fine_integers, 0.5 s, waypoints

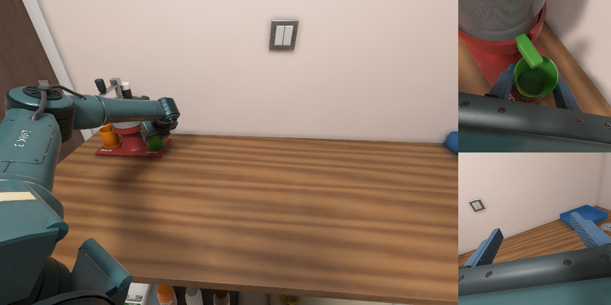R 367 -262 478, 97 24 -7, 24 -97 1, 110. L 517 674 63, 17 69 -70, 97 -24 0, 56. Base. Head 34 34. Camera 102 50 459, 68 47 -56, 57 -82 0
36704,-26242,47837,-21673,-2758,-20240,11000,51686,67387,6281,-19917,-15569,-8347,5635,0,0,0,6008,6002

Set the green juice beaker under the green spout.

36752,-26199,47834,-21679,-2761,-20236,11000,51568,66953,6578,-19932,-15554,-8298,7034,-4,7,-1,6010,6002
